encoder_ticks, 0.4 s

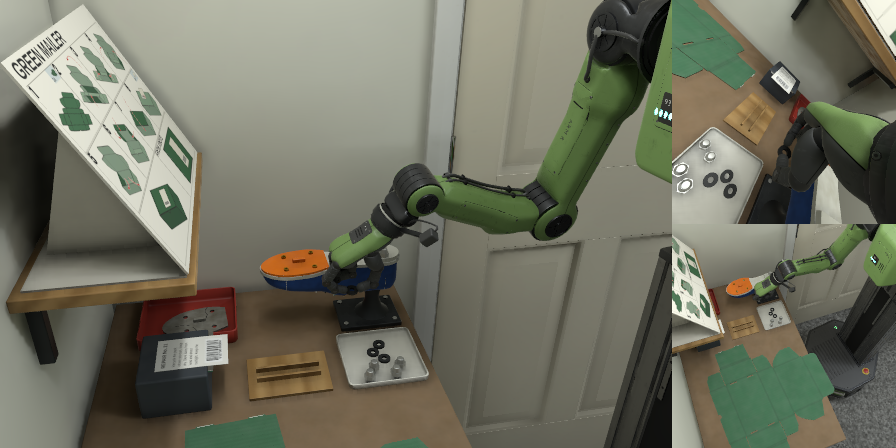R joints 1 14 113 -79 9, 479 -258 901, -2 -15 -99, 99 -13 0, 8, tips 18 31 107, 18 61 108, 6 45 65, -10 42 57. Torso joints 794. Base. Camera 776 566 1494, -28 -84 -46, -95 31 0
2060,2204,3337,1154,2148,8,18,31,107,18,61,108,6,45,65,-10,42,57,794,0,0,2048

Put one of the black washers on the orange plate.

2197,2238,3288,1064,2100,0,17,34,105,18,56,106,7,45,64,-10,42,58,794,0,0,2048
